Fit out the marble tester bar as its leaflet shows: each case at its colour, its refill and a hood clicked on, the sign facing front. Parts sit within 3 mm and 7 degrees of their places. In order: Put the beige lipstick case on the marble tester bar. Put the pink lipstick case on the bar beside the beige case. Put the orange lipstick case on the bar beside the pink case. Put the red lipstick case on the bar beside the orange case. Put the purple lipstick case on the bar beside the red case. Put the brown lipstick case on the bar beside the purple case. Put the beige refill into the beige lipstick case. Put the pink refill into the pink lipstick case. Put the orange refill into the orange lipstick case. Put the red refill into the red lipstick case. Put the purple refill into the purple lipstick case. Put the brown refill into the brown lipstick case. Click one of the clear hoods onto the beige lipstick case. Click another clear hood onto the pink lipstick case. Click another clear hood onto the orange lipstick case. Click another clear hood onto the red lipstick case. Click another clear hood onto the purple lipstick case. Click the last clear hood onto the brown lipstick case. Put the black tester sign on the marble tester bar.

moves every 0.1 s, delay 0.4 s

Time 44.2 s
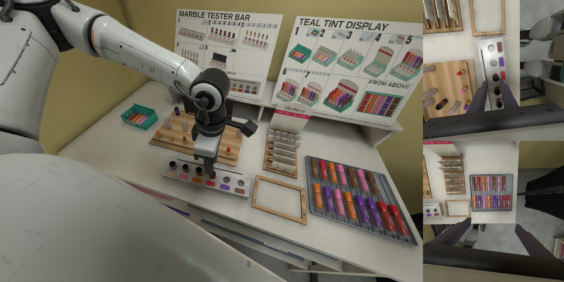C549 R608553274500600500588500453128e623509204 L498599313500600500475500403034e428509329 E528549

L478492544
L478492544
L478492545
L478492544
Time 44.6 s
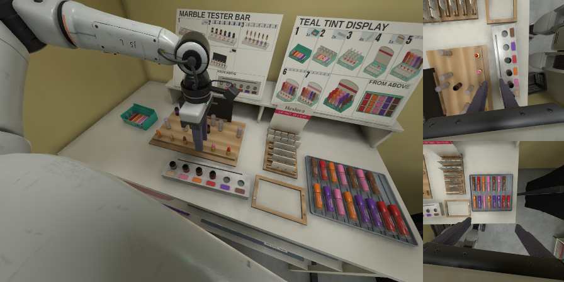C549 R608553274500600500588500453128e623509204 L489591331500600499475499403034e416510325 E528549

L478492544
L478492545e503499501
L479492544e506498502
L479491544e509499504
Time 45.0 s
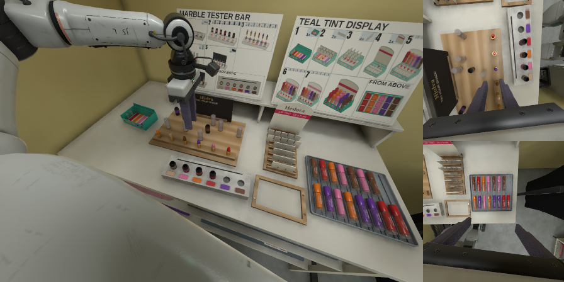C549 R608552274500600500588500453128e623509204 L480587351500600499475499403034e410513324 E528549

L479492544e513500506
L479494545
L479497545
L482509538
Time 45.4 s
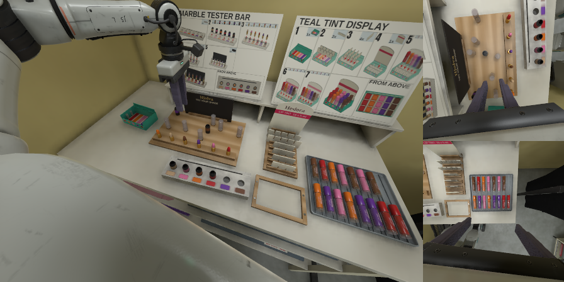C549 R608552274500600500588500453128e623509204 L468583373500600499475499403034e412513325 E528549

L487527528
L493536518
L498536508
L501528502
